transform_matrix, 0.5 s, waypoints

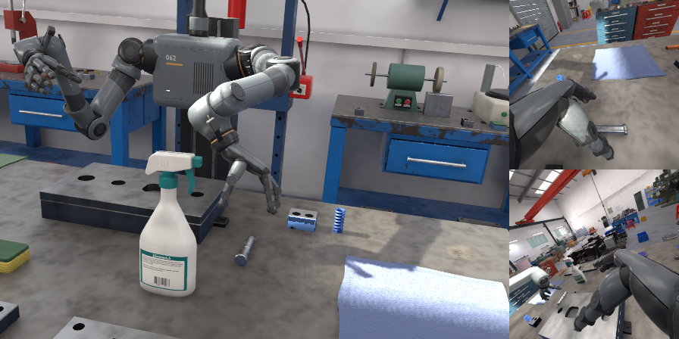R 544 -198 304, 7 92 -40, 99 -2 13, 96, tips 17 -13 122, 29 106 124, 6 107 125, -18 107 121. L 728 353 109, 43 7 -90, 36 -93 10, 96, tips 17 11 122, 28 -100 126, 6 -105 124, -18 -104 121. Camera 1635 533 507, -93 -18 -32, -21 98 7
right matrix: -0.114 0.991 0.073 0.544 0.401 -0.021 0.916 -0.198 0.909 0.134 -0.395 0.304; gripper: 0.096; thumb: 0.017 -0.013 0.122; index: 0.029 0.106 0.124; middle: 0.006 0.107 0.125; ring: -0.018 0.107 0.121
left matrix: 0.827 0.362 0.431 0.728 0.367 -0.927 0.073 0.353 0.426 0.098 -0.900 0.109; gripper: 0.096; thumb: 0.017 0.011 0.122; index: 0.028 -0.100 0.126; middle: 0.006 -0.105 0.124; ring: -0.018 -0.104 0.121

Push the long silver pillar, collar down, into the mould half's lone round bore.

right matrix: -0.115 0.991 0.073 0.544 0.402 -0.021 0.916 -0.198 0.909 0.135 -0.396 0.305
left matrix: 0.930 0.192 0.313 0.736 0.196 -0.980 0.018 0.355 0.310 0.045 -0.950 0.090; gripper: 0.054; thumb: 0.017 -0.013 0.124; index: 0.027 -0.083 0.125; middle: 0.006 -0.080 0.124; ring: -0.016 -0.081 0.121
